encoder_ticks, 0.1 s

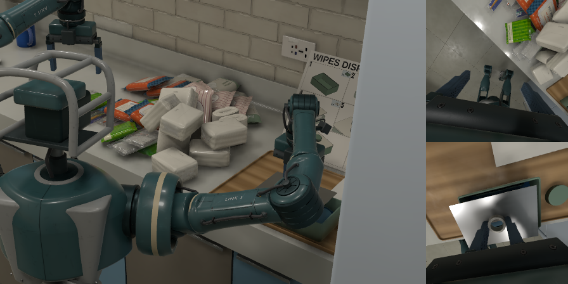R joints 44 122 -29 109 -62 100 31, 249 -503 95, 0 0 -100, -48 -88 0, 34. L joints 154 5 -135 56 -22 106 -146, 439 87 283, 0 0 -100, 0 -100 0, 110. Torso joints 249. Base. Camera -1127 -458 943, 87 10 -47, 13 -99 2
2547,3435,1722,3293,1342,3185,2403,34,3798,2100,508,2687,1796,3255,388,110,249,0,0,2048

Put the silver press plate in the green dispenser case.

2553,3436,1707,3291,1337,3180,2395,0,3798,2100,508,2688,1796,3255,388,110,249,0,0,2048
